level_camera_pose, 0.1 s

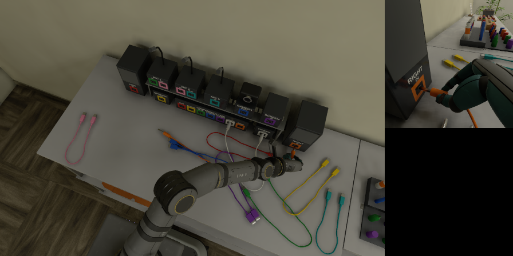R 356 964 331, 29 72 63, 91 0 -42, 2, tips 14 28 104, 14 48 105, 5 38 53. Base. Camera 1000, -1 91 42, 100 1 0
R589741333529572563591500458002t500500500i500500500m500500500 B500500500

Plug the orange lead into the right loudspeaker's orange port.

R590741334529572563591500458000t503526488i505475487
